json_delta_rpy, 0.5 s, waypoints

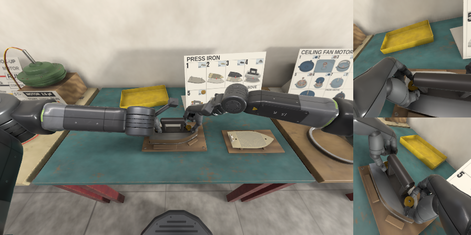R 492 -57 70, -19 23 -96, 78 63 0, 12, tips 16 28 124, 16 67 125, 7 44 66, -9 40 58, -22 41 53. L 489 80 71, 15 -25 -96, -86 -50 0, 12, tips 14 -28 124, 16 -66 126, 7 -44 66, -10 -40 59, -22 -40 54. Base. Head 0 37. Camera 166 -1 479, 68 0 -73, 0 -100 0

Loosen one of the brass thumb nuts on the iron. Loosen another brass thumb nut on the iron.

{"right": {"position": {"x": -1.8, "y": 1.3, "z": 0.1}, "rotation": {"roll": -0.3, "pitch": -0.1, "yaw": -48.7}, "grip": 0.14, "thumb": {"thumb_x": 0.1, "thumb_y": -0.9, "thumb_z": 0.0}, "index": {"index_x": 0.0, "index_y": 0.5, "index_z": -0.1}, "middle": {"middle_x": 0.0, "middle_y": 0.0, "middle_z": 0.2}, "ring": {"ring_x": -0.1, "ring_y": 0.0, "ring_z": 0.0}, "little": {"little_x": 0.2, "little_y": 0.0, "little_z": 0.1}}, "left": {"position": {"x": -0.2, "y": 1.2, "z": -0.3}, "rotation": {"roll": -0.1, "pitch": 0.3, "yaw": -55.2}, "grip": 0.16, "thumb": {"thumb_x": 0.2, "thumb_y": 1.8, "thumb_z": 0.0}, "index": {"index_x": 0.2, "index_y": -1.8, "index_z": -0.5}, "middle": {"middle_x": 0.0, "middle_y": 0.5, "middle_z": 4.0}, "ring": {"ring_x": 0.0, "ring_y": 0.0, "ring_z": 2.0}, "little": {"little_x": 0.5, "little_y": 0.5, "little_z": 2.0}}, "base": {"forward": 0.0, "left": 0.1, "turn_left": 0.0}}
